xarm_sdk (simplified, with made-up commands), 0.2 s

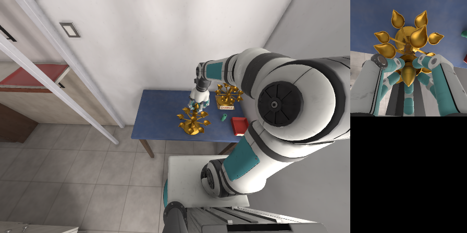R 460 45 276, 0 0 -100, -73 -68 0, 35, tips 0 -25 146, 24 -8 146, 15 21 146, -15 21 146, -24 -8 147. Base. Camera 12 186 846, 55 -1 -83, -1 -100 0
arm.set_servo_cartesian([460.3, 44.7, 276.5, -179.8, 0.0, -47.1])
arm.set_gripper_position(188)
arm.move_thumb(0.0, -25.4, 146.3)
arm.move_index(24.3, -8.2, 146.4)
arm.move_middle(15.3, 20.7, 146.1)
arm.move_ring(-14.5, 20.8, 146.1)
arm.move_little(-24.3, -7.9, 147.0)
base.move(0.0, 0.0, 0.0)

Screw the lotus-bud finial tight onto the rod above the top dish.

arm.set_servo_cartesian([460.3, 44.6, 276.7, -179.9, 0.0, -22.1])
arm.set_gripper_position(189)
arm.move_thumb(0.0, -25.3, 146.3)
arm.move_index(24.9, -8.1, 146.5)
arm.move_middle(15.6, 20.8, 146.0)
arm.move_ring(-14.5, 20.5, 146.1)
arm.move_little(-24.5, -7.9, 146.9)
base.move(0.0, -0.1, 0.0)
